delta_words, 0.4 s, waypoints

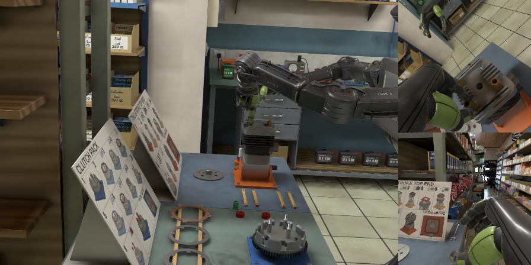R 216 397 1910, -48 62 -61, -85 -49 18, 47, tips 15 16 124, 21 78 126, 4 78 126, -13 78 122, -28 80 109. L 191 385 1566, 1 100 1, -17 1 -98, 1, tips 17 -34 124, 17 -57 126, 6 -45 62, -10 -42 56, -22 -41 51. Base. Camera 611, 1 27 96, 100 -5 0

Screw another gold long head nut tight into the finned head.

R right 0 tipaway 0 open 1t500500500i500500500m500500500r500500500l500500500 L right 1 near 1 cw 7 open 8t499506500i499495500m500500500r500500500l500500500 B500500500
